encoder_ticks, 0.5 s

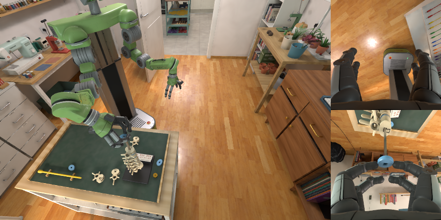R joints 32 50 43 32 90 -135 -94, 687 -394 357, 49 41 -77, -64 77 0, 28, tips 18 -22 131, 18 21 131, -18 13 129, -18 -12 129. L joints 0 -28 91 47 55 -142 146, 469 195 94, 0 0 -100, 0 -100 0, 126, tips 18 74 147, 18 -74 147, -18 -74 147, -18 74 147. Torso joints 623. Base. Camera 1051 -551 877, -47 51 -72, 77 63 -6
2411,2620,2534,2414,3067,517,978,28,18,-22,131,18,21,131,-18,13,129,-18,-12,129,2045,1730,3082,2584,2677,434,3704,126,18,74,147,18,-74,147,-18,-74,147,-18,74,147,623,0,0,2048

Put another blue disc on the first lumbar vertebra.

2411,2543,2510,2475,3024,570,916,13,18,-19,129,18,18,130,-18,14,130,-18,-13,130,2045,1730,3082,2583,2677,434,3704,126,18,74,147,18,-74,147,-18,-74,147,-18,74,147,623,0,0,2048
